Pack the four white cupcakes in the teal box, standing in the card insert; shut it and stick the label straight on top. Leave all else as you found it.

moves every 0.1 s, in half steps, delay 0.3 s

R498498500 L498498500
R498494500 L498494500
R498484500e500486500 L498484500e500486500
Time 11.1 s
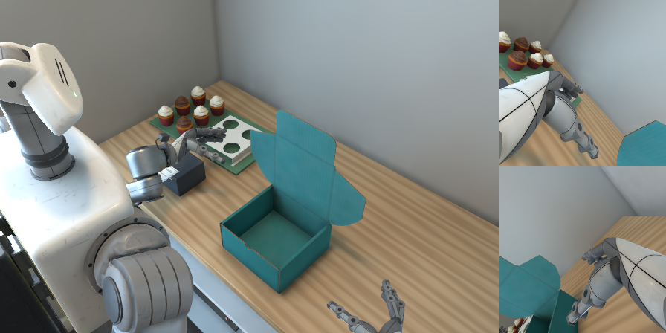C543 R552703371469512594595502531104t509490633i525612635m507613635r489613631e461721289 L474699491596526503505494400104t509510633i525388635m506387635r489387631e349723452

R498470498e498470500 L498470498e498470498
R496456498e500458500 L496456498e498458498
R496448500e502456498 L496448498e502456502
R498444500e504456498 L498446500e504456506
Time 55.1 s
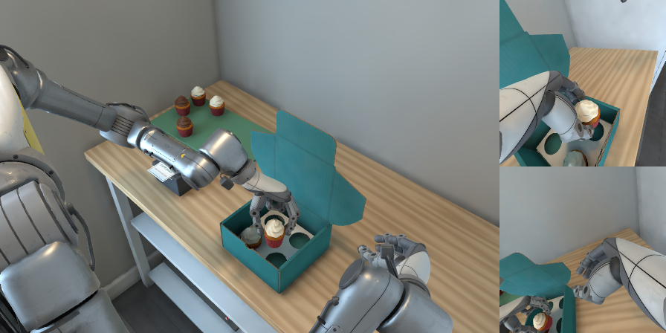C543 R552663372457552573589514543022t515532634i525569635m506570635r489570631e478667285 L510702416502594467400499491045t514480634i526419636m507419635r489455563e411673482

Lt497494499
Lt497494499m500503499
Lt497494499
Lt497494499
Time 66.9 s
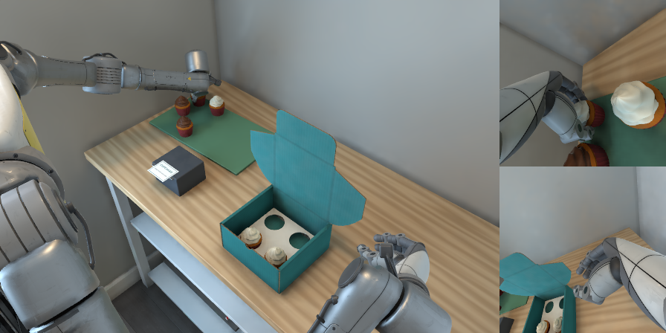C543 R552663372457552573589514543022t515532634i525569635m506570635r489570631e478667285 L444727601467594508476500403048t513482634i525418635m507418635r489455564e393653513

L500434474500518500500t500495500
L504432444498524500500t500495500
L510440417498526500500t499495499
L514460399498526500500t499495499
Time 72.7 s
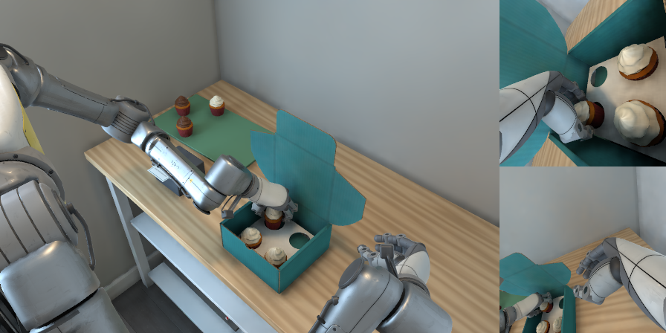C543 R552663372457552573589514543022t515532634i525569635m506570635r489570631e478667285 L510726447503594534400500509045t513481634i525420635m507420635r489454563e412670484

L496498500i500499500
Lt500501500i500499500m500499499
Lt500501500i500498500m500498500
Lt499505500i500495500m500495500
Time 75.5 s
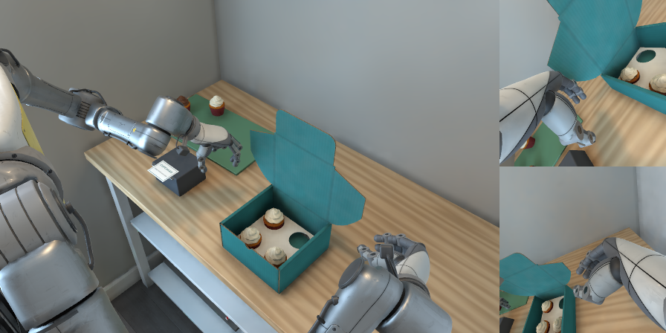C543 R552663372457552573589514543022t515532634i525569635m506570635r489570631e478667285 L474699470499600509408502461069t512491634i526407636m507407635r489457571e378672501

L483512615491476491500
L485512615493476491500
L488512613493476491500e467482514
L490514614493478489500e473482512
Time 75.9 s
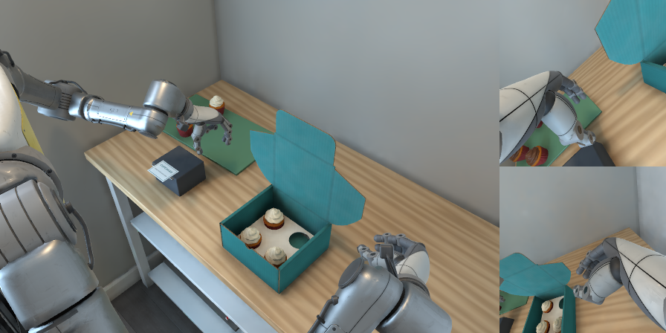C543 R552663372457552573589514543022t515532634i525569635m506570635r489570631e478667285 L468701496504600500418504443069t512491634i526407636m507407635r489457571e362668506

L490512614493478489500e481486509
L490514614493476489500e489490507
L490514614493476491500
L490514614493476491500
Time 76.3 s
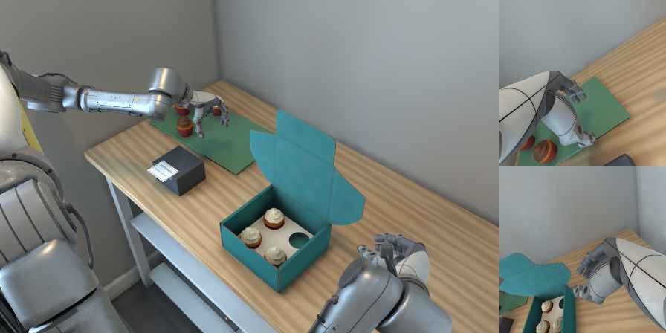C543 R552663372457552573589514543022t515532634i525569635m506570635r489570631e478667285 L466704520511599495429505430069t512491634i526407636m507407635r489457571e354665509

L490512614495476490500
L490514612495476490500
L490514612493476491500
L490512612493478491500
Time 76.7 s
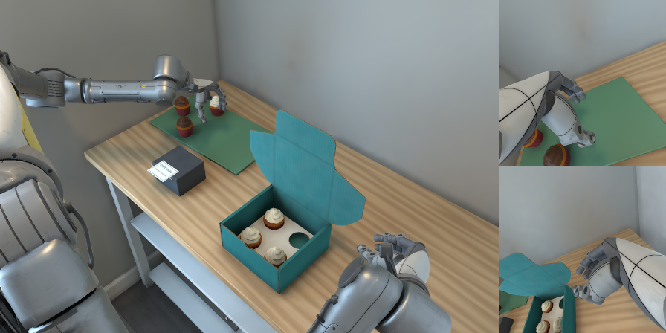C543 R552663372457552573589514543022t515532634i525569635m506570635r489570631e478667285 L464707544518598491443503418069t512491634i526407636m507407635r489457571e352662511

L492512608495478492500e537488513
L493512596495480492500
L494510580496482494500
L496506556498488496500
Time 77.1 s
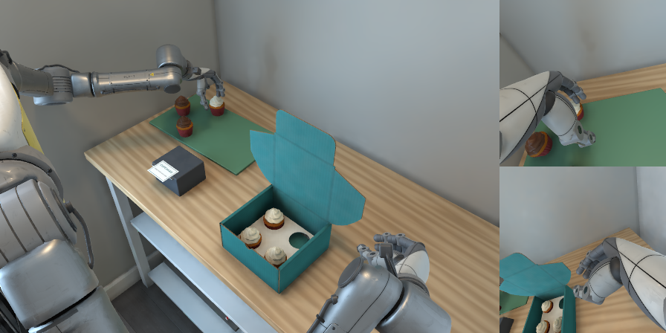C543 R552663372457552573589514543022t515532634i525569635m506570635r489570631e478667285 L462710568527596489457501410069t512491634i526407636m507407635r489457571e356661512

L497502534500492496500
L497500516500496498500
hold
L500498498
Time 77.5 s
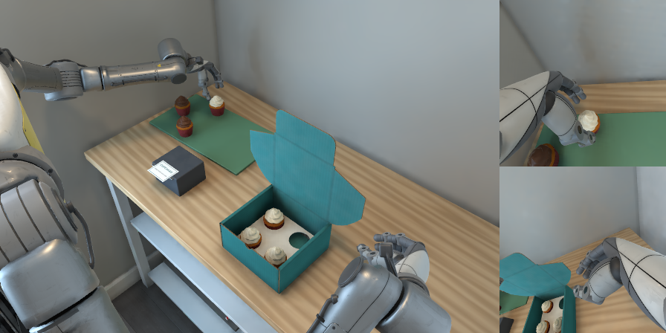C543 R552663372457553573589514543022t515532634i525569635m506570635r489570631e478667285 L462712584532594489467500406069t512491634i526407636m507407635r489457571e363658515

hold
hold
hold
hold
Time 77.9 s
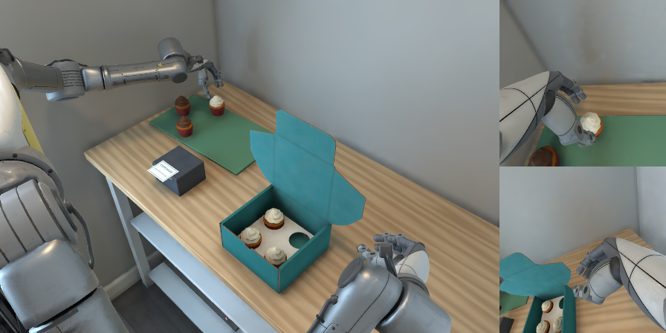C543 R552662372457552573589514543022t515532634i525569635m506570635r489570631e478667285 L462712585533594489468500405069t512491634i526407636m507407635r489457571e364658515

L500498496
hold
hold
hold
L498506498
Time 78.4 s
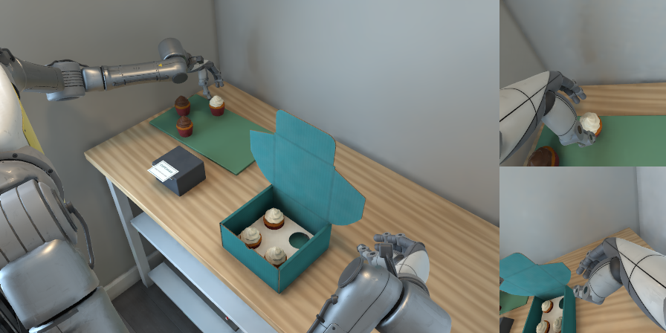C543 R552662372457552573589514543022t515532634i525569635m506570635r489570631e478667285 L462712585532594489468500405069t512491634i526407636m507407635r489457571e364658515

L496518498
L496538500
L498550500
L500548498
L498538498
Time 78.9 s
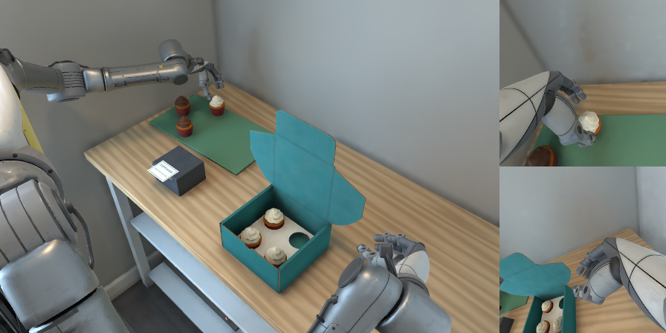C543 R552663372457552573589514543022t515532634i525569635m506570635r489570631e478667285 L462714585532594489468500405069t512491634i526407636m507407635r489457571e365659514

L498528498
L498520498
L498510498
L498504498
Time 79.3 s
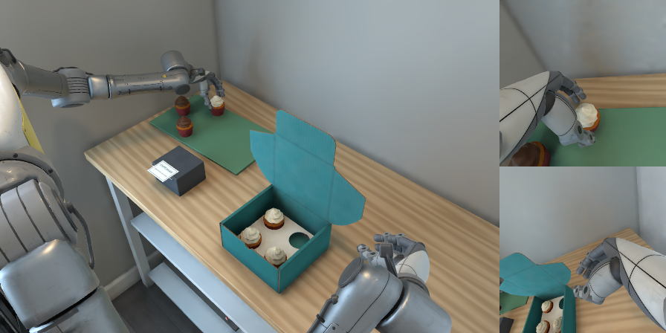C543 R552663372457552573589514543022t515532634i525569635m506570635r489570631e478667285 L462724585532594489468500405069t512491634i526407636m507407635r489457571e368662511

hold
Lt500498500i500501500m500502500
Lt501495500i500505500m500505500
Lt501492500i500508500m500508500
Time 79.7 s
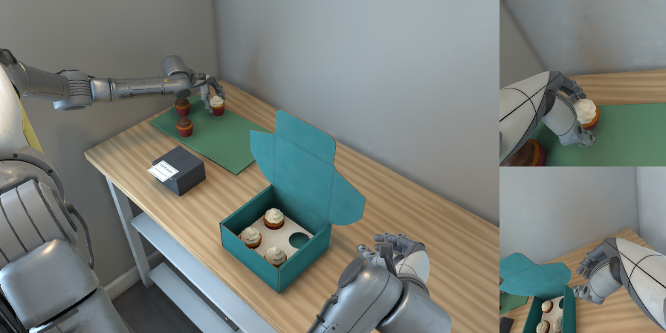C543 R552663372457552573589514543022t515532634i525569635m506570635r489570631e478667285 L462727585532594489468500405069t512491634i526407636m507407635r489457571e369664510

Lt502490500i500510500m500510500
Lt502490500i500510500m500506500
Lt500499500i500499500m500500499
Lt500497499i499498499r500500497
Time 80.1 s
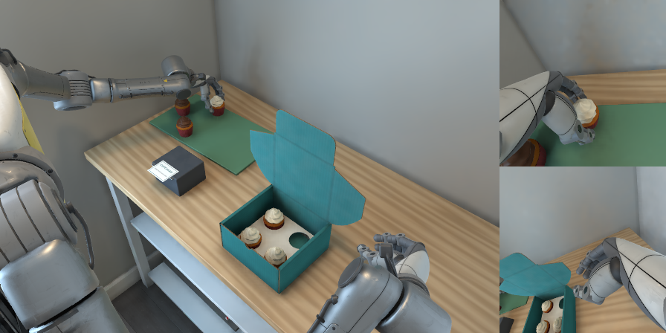C543 R552663372457552573589514543022t515532634i525569635m506570635r489570631e478667285 L462727585532594489468500405056t513485634i526413636m507413635r489457571e369664510

Lt500493499i499502499m500504499
Lt500494500i500505500r500500497
Lt500495500i500505500r500500497
Lt500495500r500500497
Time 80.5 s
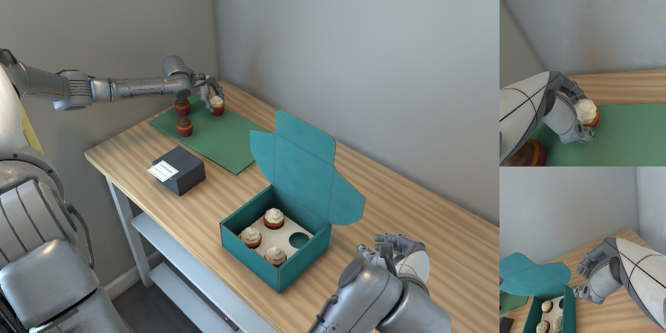C543 R552663372457552573589514543022t515532634i525569635m506570635r489570631e478667285 L462727585532594489468500405053t513483634i525414635m507414635r489456569e369664510

L498496500t500494499i500502500r500499497
L498486498500498500500t500494499m500502500
L498472496
L497450486500496500500t500495500r500499499
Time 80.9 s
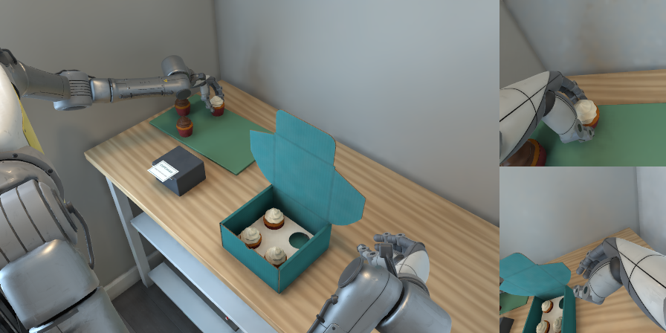C543 R552663372457552573589514543022t515532634i525569635m506570635r489570631e478667285 L462727585532594489468500405051t513483634i526416635m507416635r489456565e369664510

L498432470500496500500t499496500e469488510
L500430440500494500500t500495499i500504499m500504499
L503440412500492500500t500495499
L504460394500492500500t500494499
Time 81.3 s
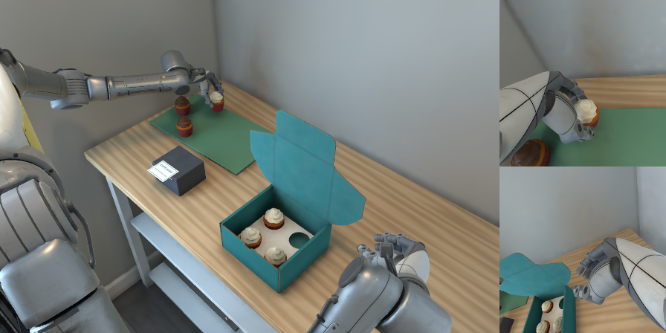C543 R552663372457552573589514543022t515532634i525569635m506570635r489570631e478667285 L462720583533594490470500405050t513482634i526416636m507416635r489455564e367663511

L507476384498494500500t500494500m500503500
L507484380498496500500t500494500e486532469
L507484382498494500500t500494499e492532469
L507486382498494500500t499494499e501534466
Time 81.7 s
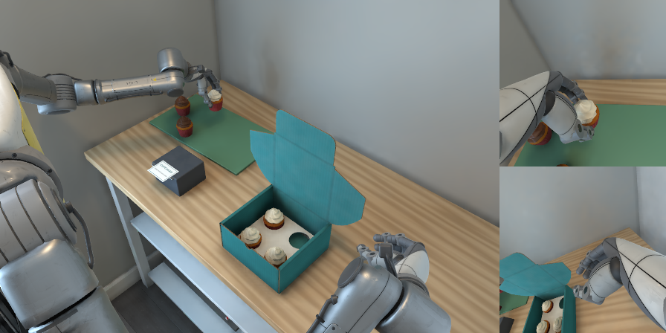C543 R552662372457552573589514543022t515532634i525569635m506570635r489570631e478667285 L463709565533594493476501403049t513482634i526417635m507417635r489455563e358666509

L505488382498494500500t499495499e507536462
L505486380498496500500t499495499e513534461
L505486380498496500500t499495499e519536459
L507484382500494502500t499495499e527536458
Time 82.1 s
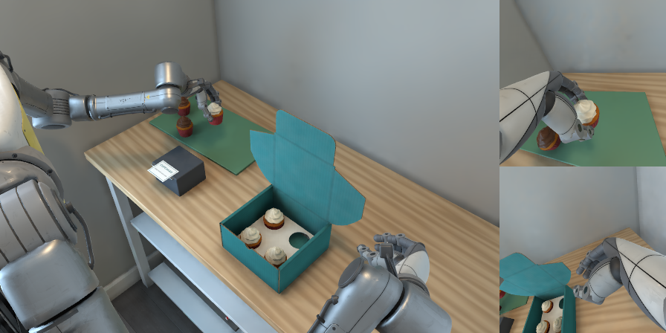C543 R552663372457552573589514543022t515532634i525569635m506570635r489570631e478667285 L464706541534594494480501402048t513481634i526417635m507417635r489455563e355673501

L507486382500494502500t499495499e533534454
L507484380498494500500t499495500e536532451
L507486380498494500500t499495500e540532449
L509486382498494502500t499495500m500503499e548532445
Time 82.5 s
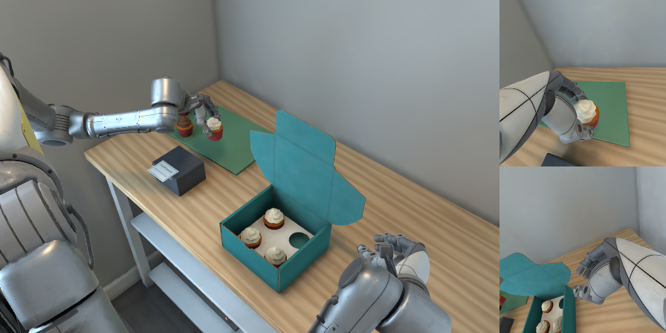C543 R552663372457552573589514543022t515532634i525569635m506570635r489570631e478667285 L466703516534594496485501401048t513481634i526417635m507417635r489455563e358681493

L515486383498494502500t499495499i500503500e556530442
L523486383498494500500t499495499m500504499e567526439
L531486386500494500500t499494499e573520437
L540488389500494500500t499494500e581514434
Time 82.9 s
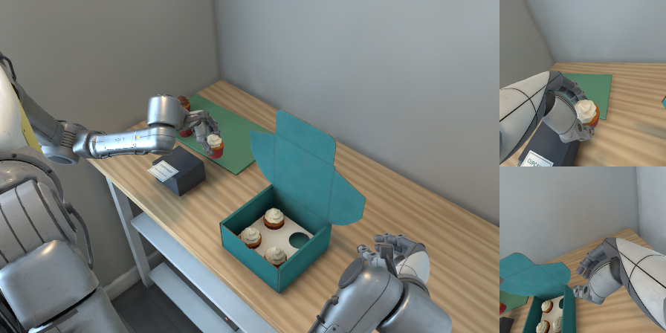C543 R552663372457552573589514543022t515532634i525569635m506570635r489570631e478667285 L468700492534594497490501401047t513481634i526417635m507418635r489455563e366687482

L550488393498494502500t499494500m500503500e587506432
L560490400498494502500t499494499e591498431
L569490409500494500500t499494499e591490431
L580492420500494500500t499494499e593482435
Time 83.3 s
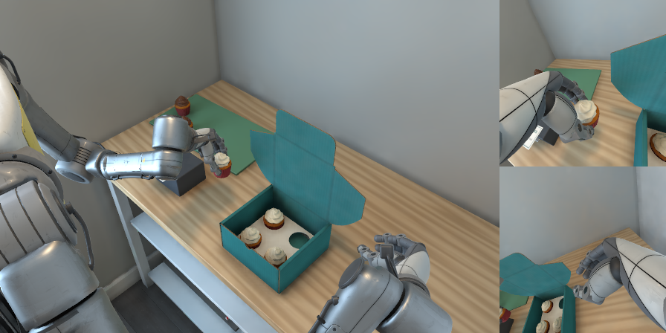C543 R552663372457552573589514543022t515532634i525569635m506570635r489570631e478667285 L475698469535594499495501400047t513481634i526418635m507418635r489455563e380692469

L588494428498494500500t499495499e595472441
L593494437498494498500t499495499e597458461
L597496443498494498500t499495499e600444483
L598496447498494498500t499495499e605432496
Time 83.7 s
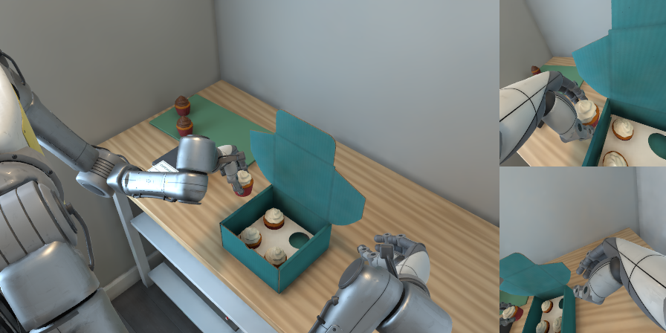C543 R552663372457552573589514543022t515532634i525569635m506570635r489570631e478667285 L492697450534594500500501400046t513481634i526418635m507418636r489455563e399690454

L596500449498494498500t499495499e603424496
L584510454500494500500t499495499m499503499e589428491
L567518463498496500500t499495500e569438487
L540522479498498498500t499495500e541462491
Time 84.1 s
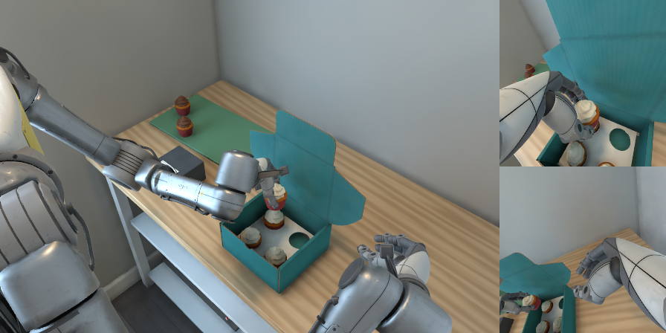C543 R552663372457552573589514543022t515532634i525569635m506570635r489570631e478667285 L513696438534594502505500400046t514481634i526418635m507418636r489455563e420679449

L517522493498498498500t499495499e518480499
L502514502t499494499
Lt498494499
Lt498495499
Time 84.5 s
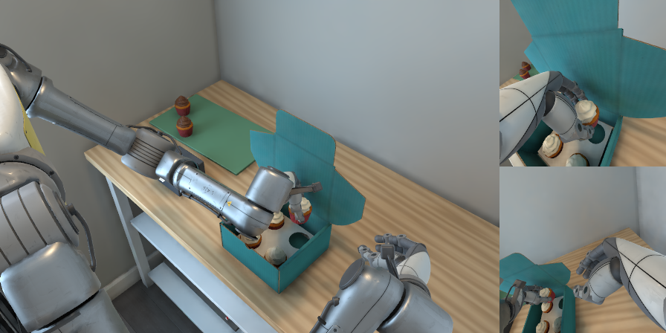C543 R552663372457552573589514543022t515532634i525569635m506570635r489570631e478667285 L525701431534594504508501400046t513481634i526418635m507419635r489455563e434667446

Lt498495499
Lt498495499
L496498500t498495499
Lt498495499
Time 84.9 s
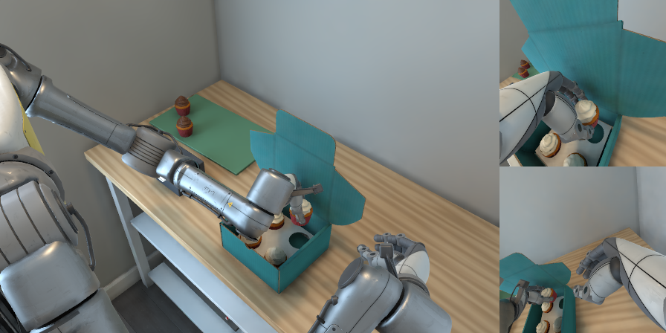C543 R552663372457552573589514543022t515532634i525569635m506570635r489570631e478667285 L526702431534594503508500400046t513481634i526418635m507419635r489455563e435667447

L494498502t498495499
Lt498495500
Lt498495500
Lt498495499
Lt498494499
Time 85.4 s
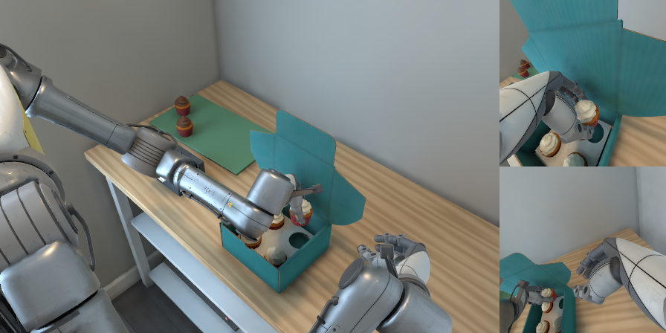C543 R552663372457552573589514543022t515532634i525569635m506570635r489570631e478667285 L525702431534594503508500400046t514481633i526418635m507419635r489455563e435667447

L498504502t498494499
L498514502t498494499e504494502
L496534502t497494499e505492508
L496556502t497494499e507490513
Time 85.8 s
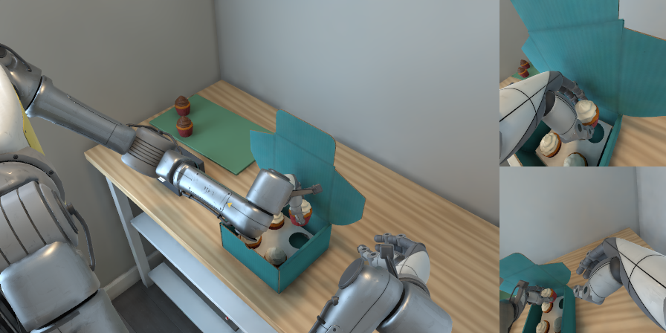C543 R552663372457552573589514543022t515532634i525569635m506570635r489570631e478667285 L525702431534594503508500400046t514481634i526418635m507419635r489455563e434667447

L496570500t497494499e509488511
L496574500t497494499e512486507
L498564502t497494499e514486503
L498548502t497494499m501503499e514486501
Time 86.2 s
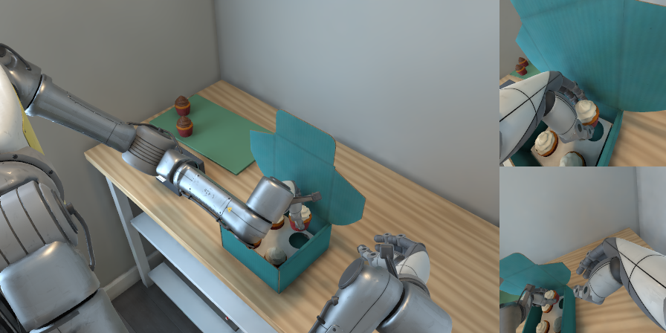C543 R552663372457552573589514543022t515532634i525569635m506570635r489570631e478667285 L525710431534594503508500400046t514480634i526418635m507419635r489455563e435666449

L496534502t497494499e512488499
L496524502t497494499e508490497
L496516502t499497500i500501500m500501500e506494494
L496506500t500501500i499500500m499500500e504496494
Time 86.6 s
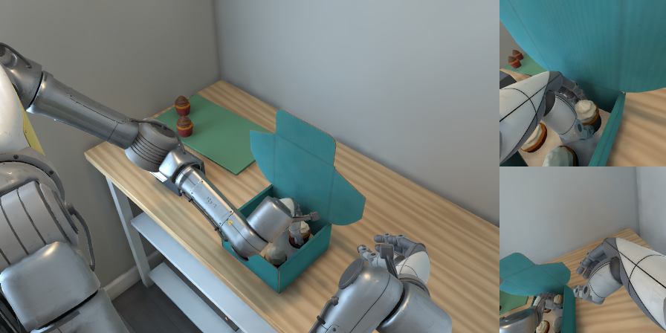C543 R552663372457552573589514543022t515532634i525569635m506570635r489570631e478667285 L526724431534594503508500400046t514480634i526418635m507419635r489455563e437664450

Li500499500m499499500
Li500499500
Lt500501500i500499500m500499500
Lt500501500i500498500m500499500
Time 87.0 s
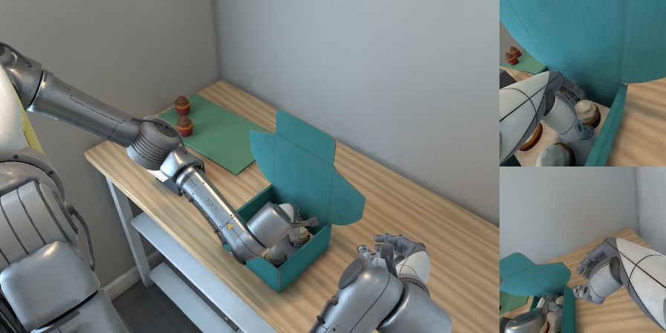C543 R552663372457552573589514543022t515532634i525569635m506570635r489570631e478667285 L525728431534594503508500400047t513481634i526418635m507418635r489455563e438663450

Lt499505500i500495500m500495500
Lt499506500i500493500m500493500r500501504
Lm500494500r500501505
Lr500501505
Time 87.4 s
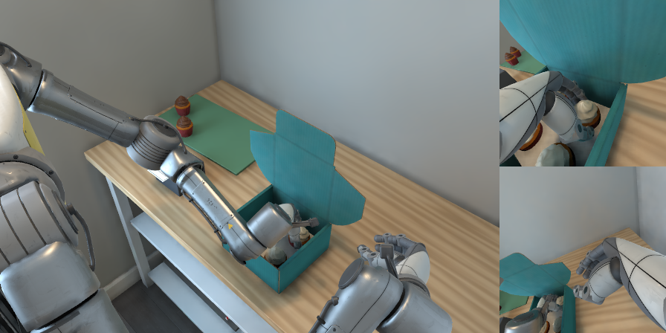C543 R552663372457552573589514543022t515532634i525569635m506570635r489570631e478667285 L525728431534594503508500400050t513483634i526417635m507417635r489455563e438663450

Lr500501504
hold
hold
Lr500500501
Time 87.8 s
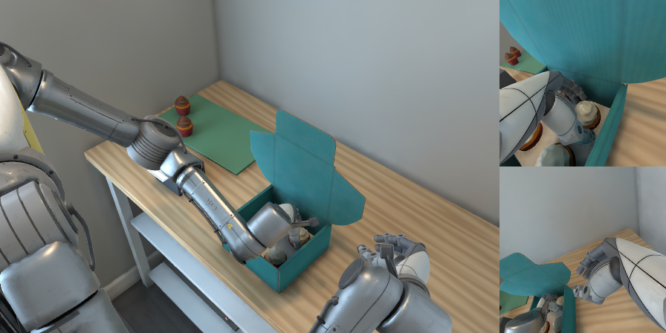C543 R552663372457552573589514543022t515532634i525569635m506570635r489570631e478667285 L525728431534594503508500400062t512488634i526410635m507410635r489456568e438663450

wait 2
L496486502500500498500
L496472502498502496500e508484523
L496448502499508492500e511472547
L492430505497512490500e500482558
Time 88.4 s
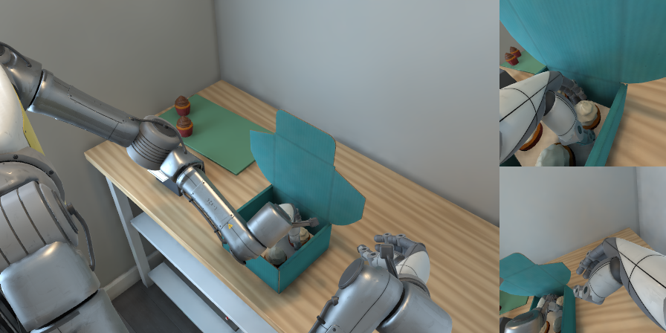C543 R552663372457552573589514543022t515532634i525569635m506570635r489570631e478667285 L525728431534594503508500400063t512489634i526410635m507410635r489457571e438663450

L473416514495516488500
L452412526493518483500
L427428541491520483500
L408454549491518483500e421506614
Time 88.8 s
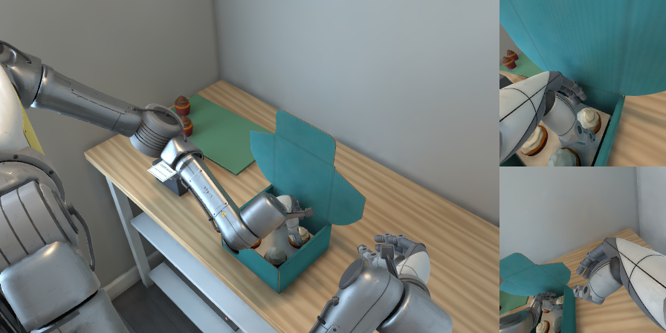C543 R552663372457552573589514543022t515532634i525569635m506570635r489570631e478667285 L525718431539592500503499400063t512489634i526410635m507410635r489457571e438659460

L400474555491518485500e406508607
L396484556491518487500e387520594
L395488558491518487500e366532578
L399488565491516485500
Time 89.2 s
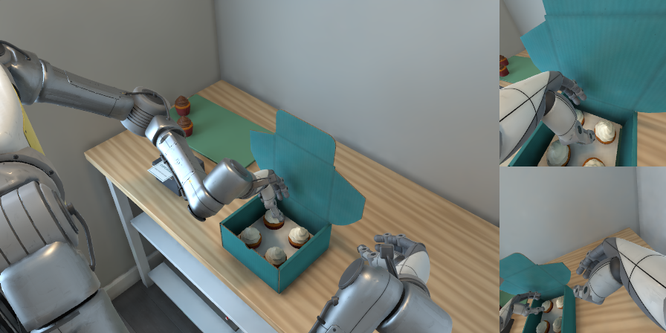C543 R552663372457552573589514543022t515532634i525569635m506570635r489570631e478667285 L512704438549587489489494401063t512489634i526410635m507410635r489457571e425660482

L406488575491518483500
L416490584491518483500e355460589
L429494595489520483500e357438584
L442496602487520485500e360426572
